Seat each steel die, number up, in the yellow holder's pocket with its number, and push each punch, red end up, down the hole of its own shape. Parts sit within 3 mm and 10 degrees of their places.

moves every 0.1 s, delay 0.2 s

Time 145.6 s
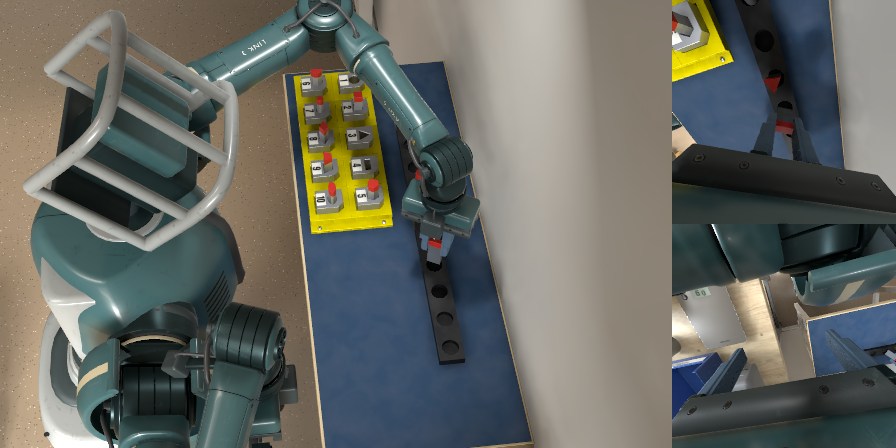C554 R475783383500600500490500599110e455764320 L535842492500600500592500460022e490774551

L467477522500517501500
L463485532500525501500
L462492540500531501500e458501537
L467497548500535501500e452505537
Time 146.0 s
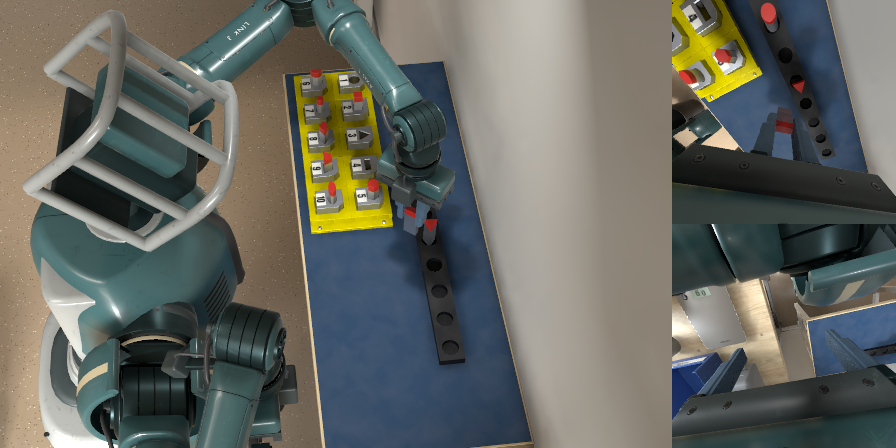C554 R475783383500600500490500599110e455764320 L524832499501600500582499443022e483771558

L474499553500536501500
L482501555500534500500
L489504554500531500500
L495509548500524500500
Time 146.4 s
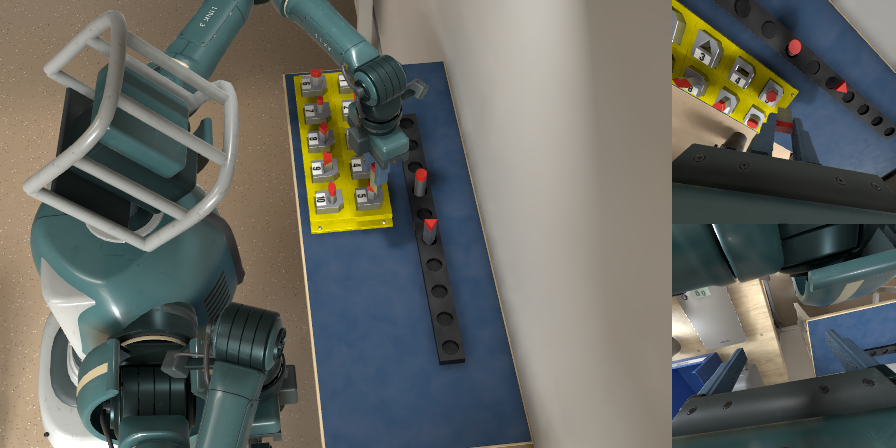C554 R475783383500600500490500599110e455764320 L511831520500600500544500410022e463773574

L499515538500516500500
L500521524500509500500
L501523513501504500500
L501516505
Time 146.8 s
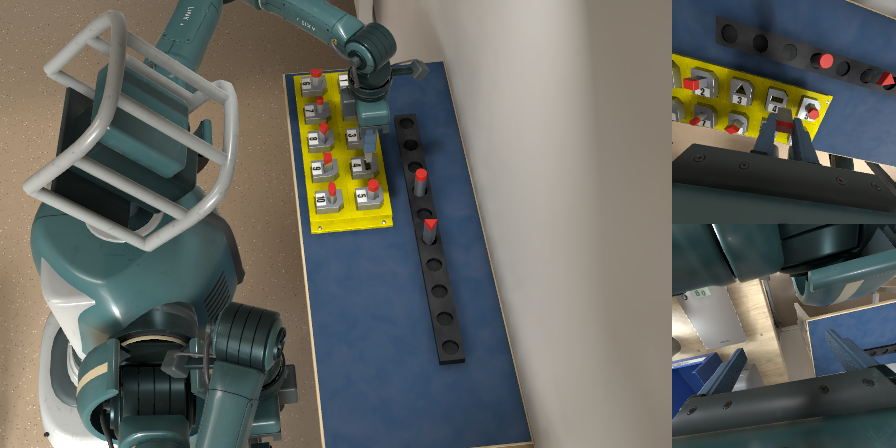C554 R475782383500600500490500599110e455764320 L509837540500600499513499401022e447781581

L501507501
hold
hold
hold
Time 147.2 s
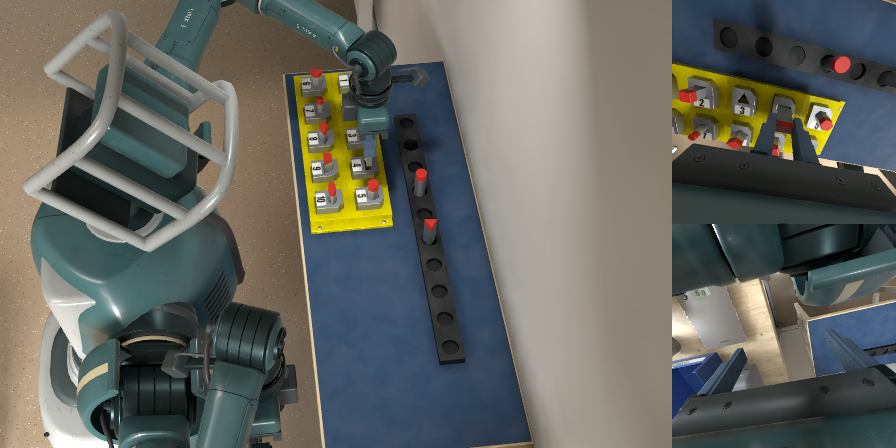C554 R475783383500600500490500599110e455764320 L509842541500600500512500401022e447782581

L499502501500501500500
L499505501
L499507500
L500507500
L500508500
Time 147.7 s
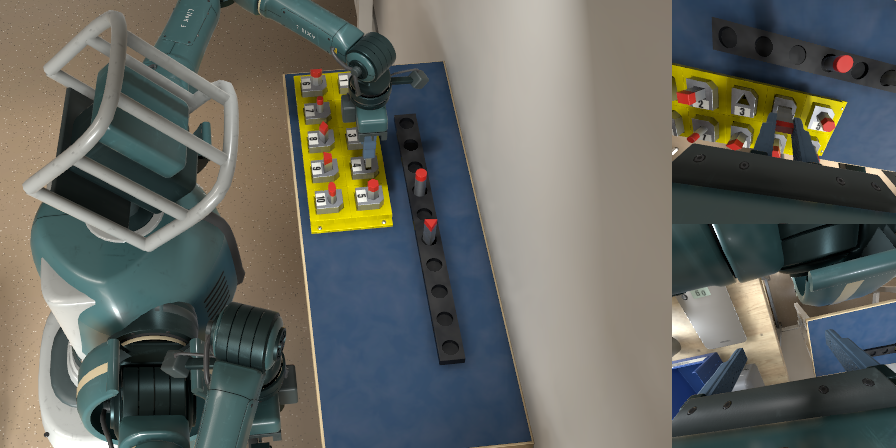C554 R475783383500600500490500599110e455764320 L509843541500600500511500401022e446782582

L500509500
L500510500
L500510500500500499500e500500500
L500509500e501497499
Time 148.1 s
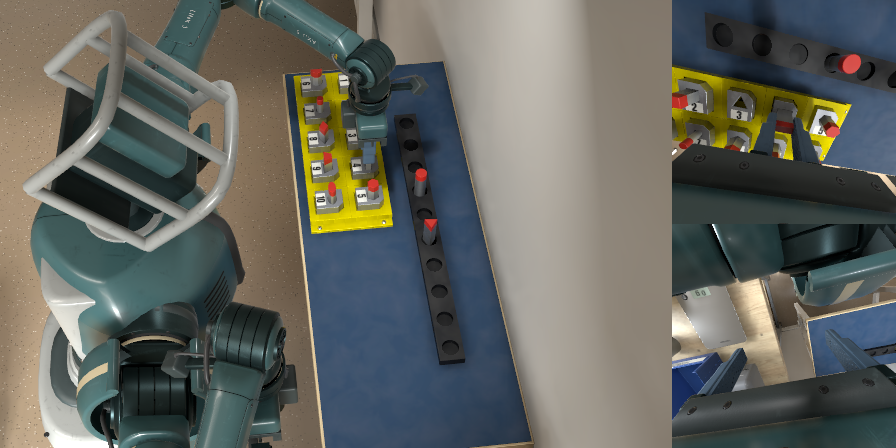C554 R475783383500600500490500599110e455764320 L509847541500600500511500401022e447783582

L500507500e502499499
L500504500
hold
hold
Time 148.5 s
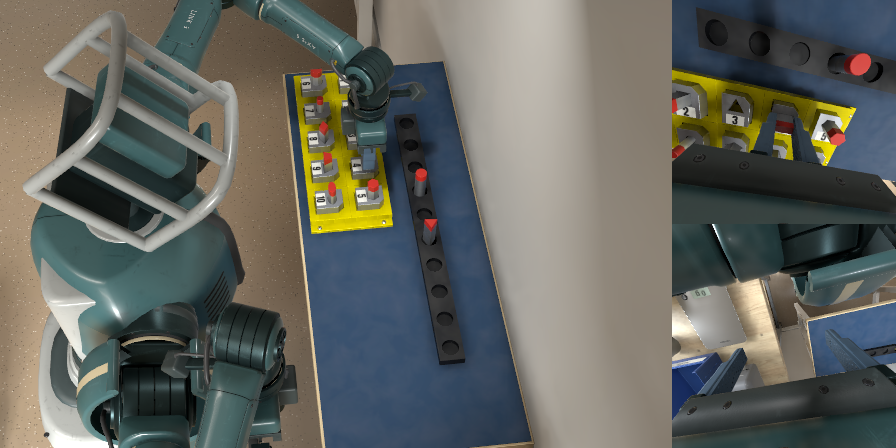C554 R475782383500600500490500599110e455764320 L509850541501600501511501401022e447783581

hold
L500502500500500500510
hold
hold
hold
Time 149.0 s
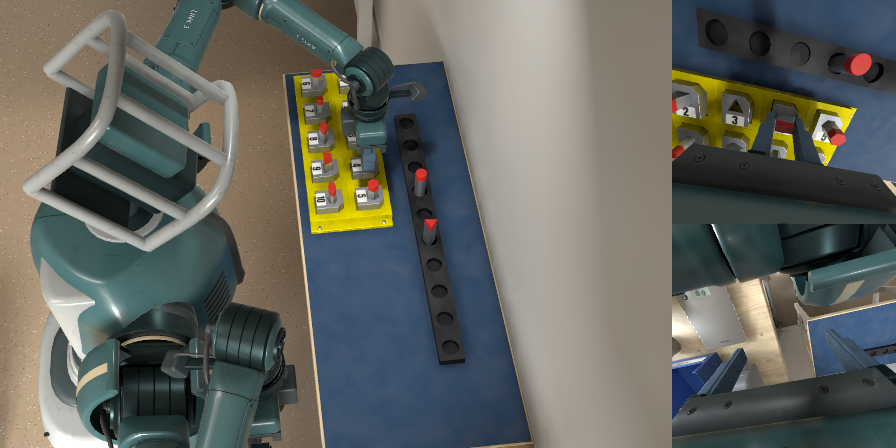C554 R475783383500600500490500599110e455764320 L509851541501600501511501401029e447783581

L500494500
L500484500
L500476499
L501474498500499501500
